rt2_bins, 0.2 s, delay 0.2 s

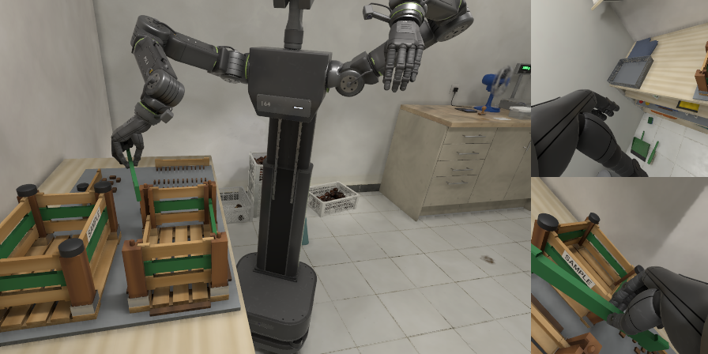R 594 -276 262, -1 0 -100, 62 -79 0, 4, tips 12 30 105, 20 46 106, 6 47 105, -9 36 47, -18 35 43. L 491 288 499, 0 0 -100, -100 0 0, 81, tips 13 10 103, 18 -89 104, 3 -90 105, -11 -90 102, -24 -88 86. Base. Camera 1182 215 570, -88 -22 -42, -27 96 7

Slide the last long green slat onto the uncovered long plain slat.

0 134 136 111 127 128 121 255 128 128 128 128 128 128 128 128 128 128 128 128 128 128 128 128 129 128 128 128 128 0 128 128 128 128 128 128 128 128 128 128 128 128 128 128 128 128 128 128
